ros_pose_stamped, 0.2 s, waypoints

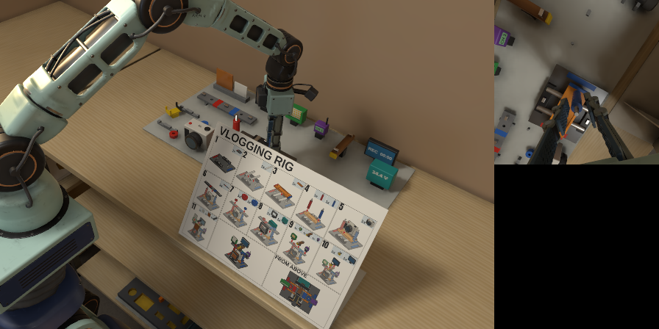R 612 -178 118, 1 0 -100, -71 -70 -1, 34. Base. Camera -198 -658 912, 60 41 -69, 61 -79 5
pose: {position: {x: 0.6122, y: -0.1781, z: 0.1179}, orientation: {x: -0.922, y: 0.387, z: -0.004, w: 0.002}}
gripper: {position: 0.0336}
base: {forward: 0.0000, left: 0.0000, turn_left: 0.000}

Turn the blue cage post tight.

pose: {position: {x: 0.6123, y: -0.1788, z: 0.1173}, orientation: {x: -0.922, y: 0.388, z: -0.003, w: 0.002}}
gripper: {position: 0.0000}
base: {forward: -0.0001, left: -0.0002, turn_left: 0.000}
